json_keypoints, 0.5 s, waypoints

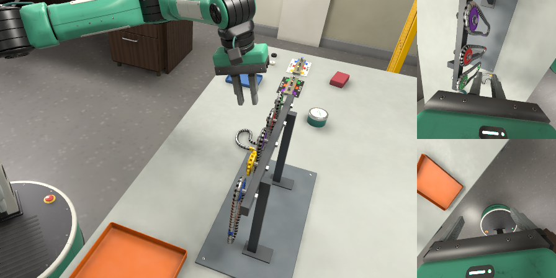R 625 83 224, 0 0 -100, 0 -100 0, 110. L 575 671 240, 20 17 -96, -71 -65 -26, 22. Camera 1124 217 704, -64 42 -64, 51 86 5
{"right": {"points": [624.8, 83.3, 344.1, 624.6, 148.1, 224.0, 624.5, 18.1, 224.1]}, "left": {"points": [550.6, 650.6, 355.6, 560.2, 656.7, 234.3, 590.1, 684.3, 245.4]}}

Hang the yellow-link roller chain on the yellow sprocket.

{"right": {"points": [625.4, 83.7, 343.4, 625.3, 148.6, 223.3, 625.2, 18.6, 223.4]}, "left": {"points": [472.2, 736.8, 190.6, 461.8, 718.8, 70.5, 482.1, 755.7, 70.6]}}
